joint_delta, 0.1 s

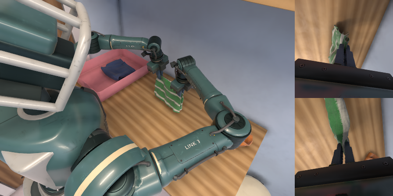R joints 92 25 -90 85 -98 80 -22, 552 -70 919, 23 8 -97, 97 -12 22, 7. L joints 92 24 -90 77 -96 80 136, 581 91 917, 21 -8 -97, 97 -13 22, 4. Torso joints 330. Base. Camera 19 -340 1475, 50 47 -72, 70 -72 2

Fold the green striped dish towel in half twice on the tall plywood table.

R517496498488465487498501 L511490506478474472486496 B500500500
